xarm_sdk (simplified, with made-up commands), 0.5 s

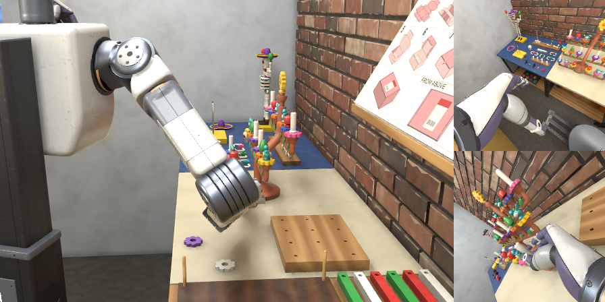R 415 -363 118, 87 49 -1, 49 -87 2, 0, tips 19 37 124, 16 60 125, 6 45 63, -10 43 56, -22 42 51. L 514 231 515, -23 -32 -92, -95 28 14, 96, tips 15 12 123, 21 -106 124, 4 -106 125, -13 -107 122, -28 -104 102. Base. Camera -920 -696 601, 93 26 -28, 27 -96 -1
right.set_servo_cartesian([414.8, -363.1, 118.0, 116.6, -88.8, 92.5])
right.set_gripper_position(4)
right.move_thumb(18.7, 37.0, 123.7)
right.move_index(15.6, 60.4, 124.8)
right.move_middle(6.2, 44.6, 62.9)
right.move_ring(-9.9, 42.8, 56.0)
right.move_little(-21.8, 41.9, 51.0)
left.set_servo_cartesian([514.3, 230.5, 515.3, 171.4, -21.4, -103.0])
left.set_gripper_position(850)
left.move_thumb(15.1, 12.0, 123.1)
left.move_index(21.1, -105.7, 124.2)
left.move_middle(4.0, -106.2, 125.3)
left.move_ring(-12.5, -106.9, 121.5)
left.move_little(-28.1, -104.4, 102.2)
base.move(0.0, 0.0, 0.0)

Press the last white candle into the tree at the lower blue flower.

right.set_servo_cartesian([415.1, -364.0, 121.8, 114.0, -89.0, 95.2])
right.set_gripper_position(0)
right.move_thumb(21.8, 74.0, 103.7)
right.move_index(23.3, 24.3, 104.9)
right.move_middle(6.2, 44.7, 62.9)
right.move_ring(-9.9, 43.0, 55.8)
right.move_little(-21.1, 41.1, 50.8)
left.set_servo_cartesian([514.0, 230.7, 515.4, 171.4, -21.4, -103.0])
